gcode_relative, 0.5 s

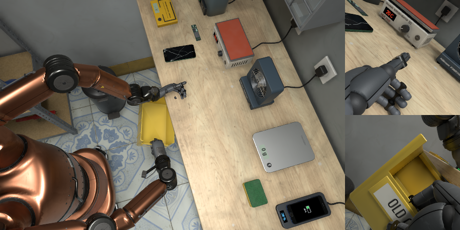R 546 45 777, -23 40 -89, 21 91 36, 0, tips 13 31 103, 17 41 105, 3 39 103, -11 38 102. L 735 185 908, 72 -65 -23, -60 -76 26, 0, tips 57 -74 72, 19 -50 98, 4 -51 103, -8 -45 98. Camera 580 -173 1900, 8 28 -96, 96 -27 0

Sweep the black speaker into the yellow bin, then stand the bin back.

T1 G91 G1 X-0.1 Y0.2 Z0.0
T2 G91 G1 X-0.1 Y0.3 Z0.0 A0.0 B0.0 C0.0 S0.1
